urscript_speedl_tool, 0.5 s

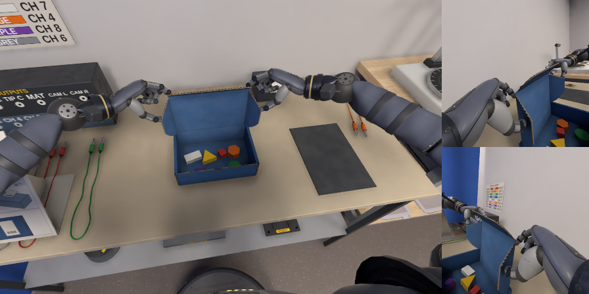R 96 414 473, -71 70 -5, -54 -51 67, 34, tips 14 13 124, 15 80 125, 6 43 74, -10 40 66, -22 39 59. L -154 415 439, 70 70 15, -33 51 -80, 34, tips 14 -13 124, 15 -80 125, 7 -44 75, -10 -40 66, -21 -39 60. Camera 616, 0 81 59, 100 0 0

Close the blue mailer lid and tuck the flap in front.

speedl(in_tool([0.038, -0.036, 0.051, -0.05, 0.15, 0.18]), a=5) # right
rq_move(167) # right
set_thumb([0.000, 0.000, 0.000]) # right
set_index([0.000, 0.000, 0.000]) # right
set_middle([0.000, 0.000, 0.000]) # right
set_ring([0.000, 0.000, 0.000]) # right
set_little([0.000, 0.000, 0.000]) # right
speedl(in_tool([0.036, 0.036, 0.053, 0.06, 0.14, -0.19]), a=5) # left
rq_move(165) # left
set_thumb([0.001, -0.002, 0.001]) # left
set_index([0.000, 0.000, 0.000]) # left
set_middle([0.000, 0.000, 0.000]) # left
set_ring([0.000, 0.000, 0.000]) # left
set_little([0.000, 0.000, 0.000]) # left
